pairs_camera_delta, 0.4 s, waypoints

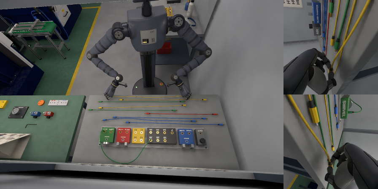R -332 16 1197, -70 33 63, -4 87 -50, 2, tips 18 34 106, 18 57 108, 6 45 63, -10 42 56, -22 41 52. L 425 12 1131, 80 32 51, 3 -87 49, 1, tips 17 -35 106, 19 -58 108, 7 -44 63, -10 -42 57, -22 -41 51. Base. Camera 1053, -8 -49 -87

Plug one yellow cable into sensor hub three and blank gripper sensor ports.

R: position x=+26 y=+0 z=-60 rotation rx=-5.6 ry=+12.6 rz=+0.3 grip=-1 thumb thumb_x=+1 thumb_y=+9 thumb_z=-5 index index_x=+2 index_y=-9 index_z=-6 middle middle_x=+0 middle_y=+1 middle_z=-2 ring ring_x=+0 ring_y=+1 ring_z=-1 little little_x=+0 little_y=+1 little_z=-2 | L: position x=-9 y=+0 z=-57 rotation rx=-6.4 ry=-12.7 rz=+0.2 grip=-1 thumb thumb_x=+1 thumb_y=-9 thumb_z=-4 index index_x=+1 index_y=+10 index_z=-5 middle middle_x=+0 middle_y=-1 middle_z=-2 ring ring_x=-1 ring_y=-1 ring_z=-2 little little_x=+0 little_y=-1 little_z=-1 | base forward=+0 left=+0 turn_left=+0.0
